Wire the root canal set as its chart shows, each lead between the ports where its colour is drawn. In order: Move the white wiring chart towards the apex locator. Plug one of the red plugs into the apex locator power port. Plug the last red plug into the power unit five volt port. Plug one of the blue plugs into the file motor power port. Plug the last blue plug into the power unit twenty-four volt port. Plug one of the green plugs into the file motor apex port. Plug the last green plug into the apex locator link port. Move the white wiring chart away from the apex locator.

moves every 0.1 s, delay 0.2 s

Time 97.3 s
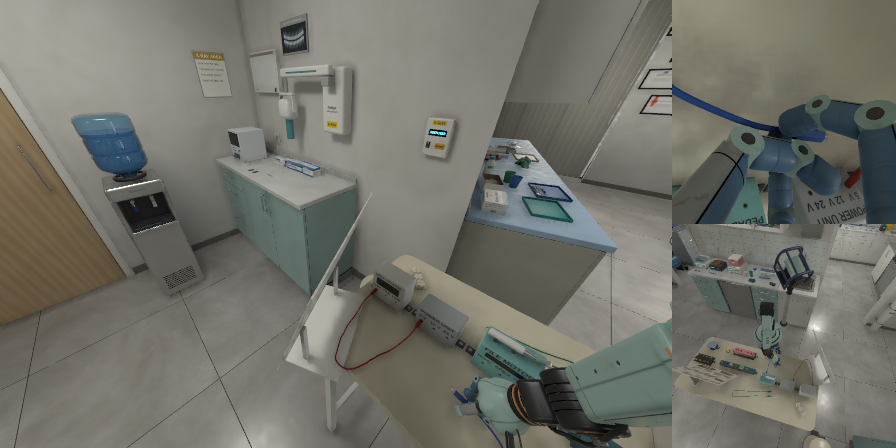C532 R578655307478593530446463575014t500528600i508501628m491501628e569520258

R501483522495523497500
R500486521496523497500
R499489520497523498500
R497493519498524499500
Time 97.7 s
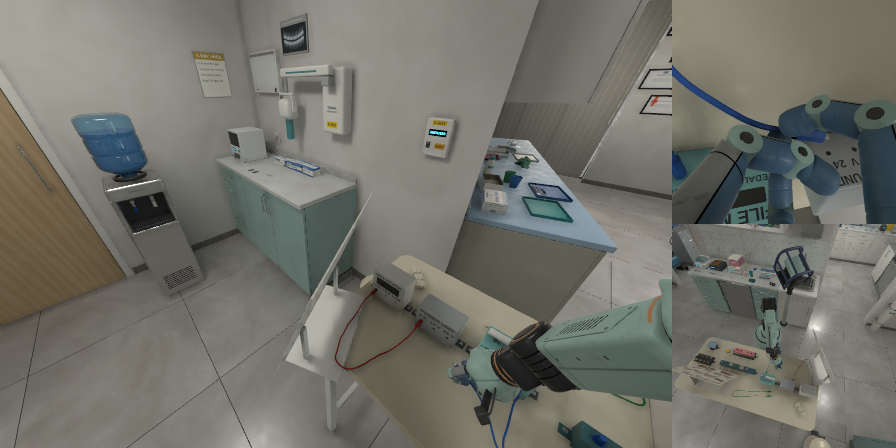C532 R579647317492596527472472592014t500528600i508501628m491501628e562517253

R496497518498524499500
R495500517500523499500
R493502515501523499500
R492505514502523499500
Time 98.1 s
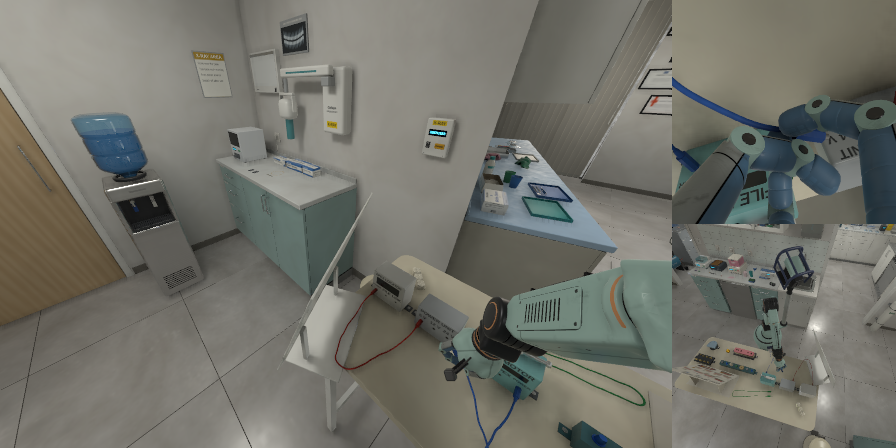C532 R578644325503597524504476597014t500528600i508501628m491501628e560517254

R491507513502523498500
R490510512503524497500
R488513511503523496500
R488515509504521495500
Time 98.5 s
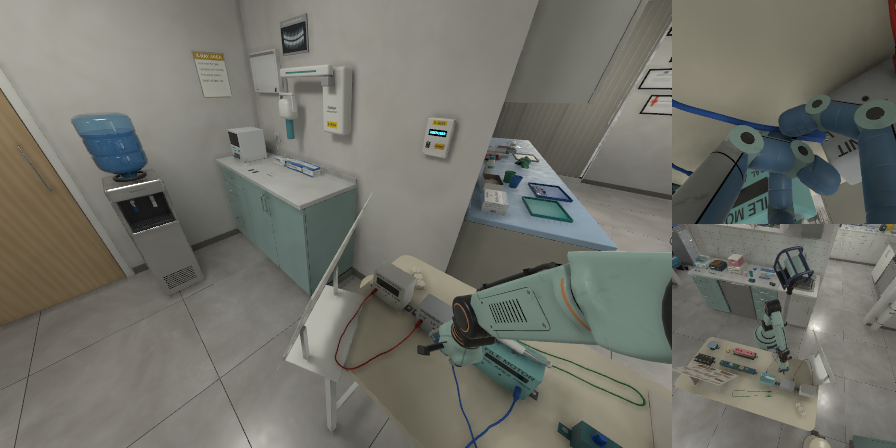C532 R575646331514596524536473589014t500528600i508501628m491501628e559519259

R489515508504519495500
R490515506503516496500
R492514504502513496500
R496511503502508498500
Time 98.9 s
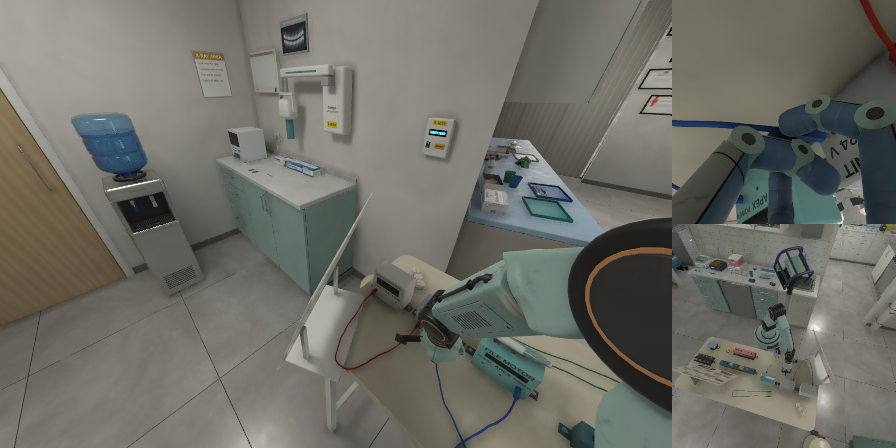C532 R570653335527594522558466574014t500528601i508501628m491501628e555523268

R498509501501503499500
hold
hold
hold
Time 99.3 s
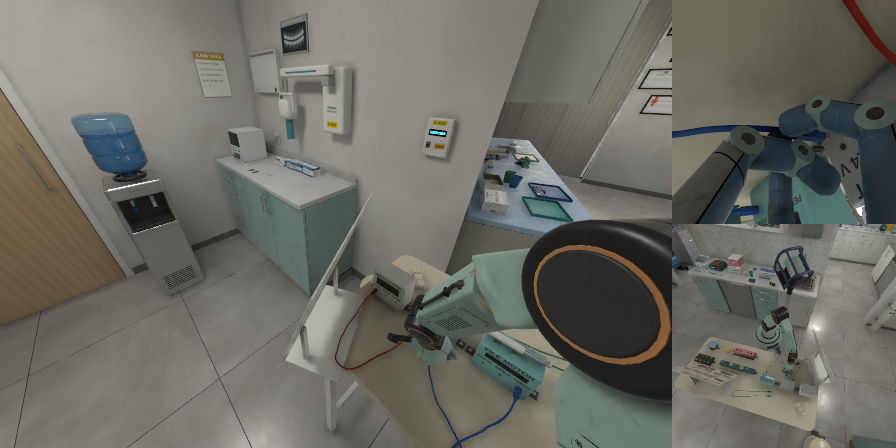C532 R568658335532592521564463567014t500528600i508501628m491501628e553527274

R502500501
R504500502499501501500
R505499502499502501500
R505499502499502501500
R505499502499501501500
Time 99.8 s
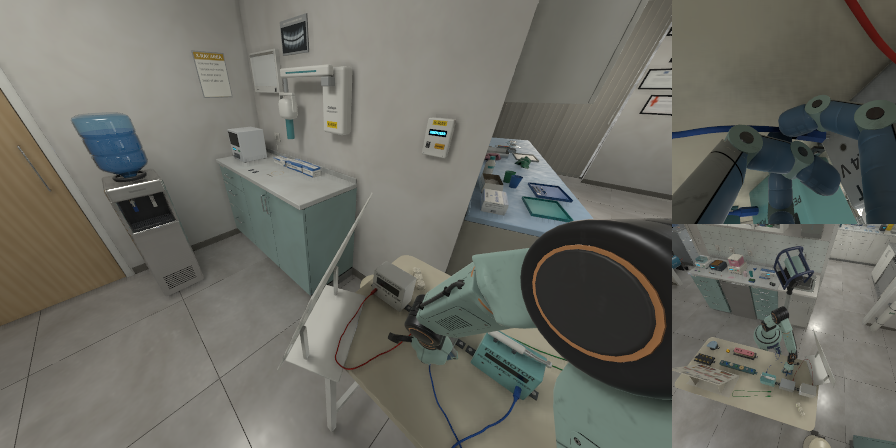C532 R569658336532593520564463567014t500528600i508501628m491501628e553527274

R505498502499501501500
R505498503499502501500
R505499503499502501500
R505499502
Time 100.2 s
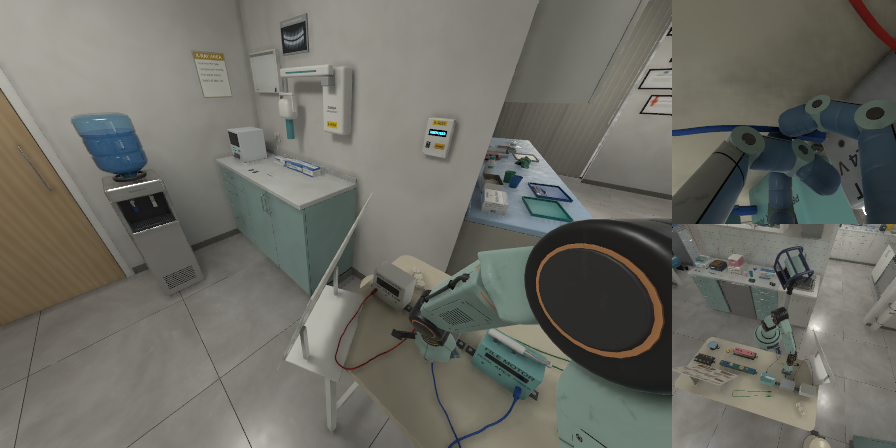C532 R571657337531593518566465566014t500528600i508501628m491501628e554527275

R505499503499501501500
R505499503
R504500503
R504500504
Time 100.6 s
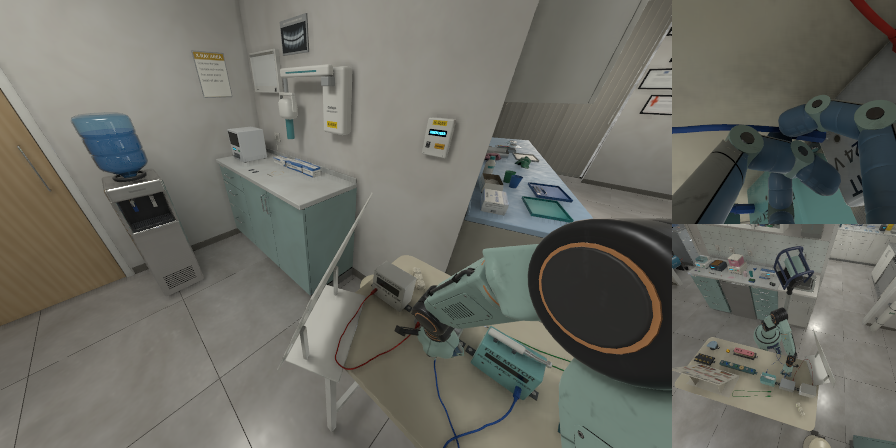C532 R573657338530594516568467565014t500528600i508501628m491501628e556528275

R504500504501500499500
R504500504502500497500
R503500504504500495500
R504500504506499494500
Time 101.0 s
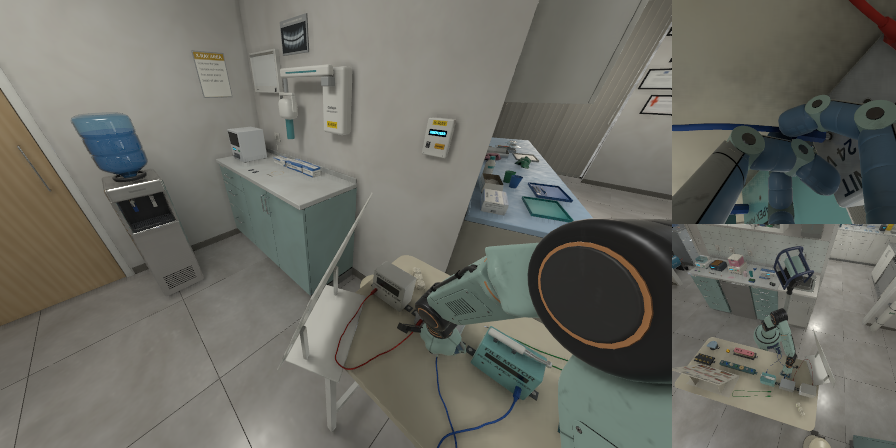C532 R575657339530594516569467565014t500528600i508501628m491501628e556528276

R504501504506499494500
R505501505505499495500
R505500506504499496500
R506500506503500496500
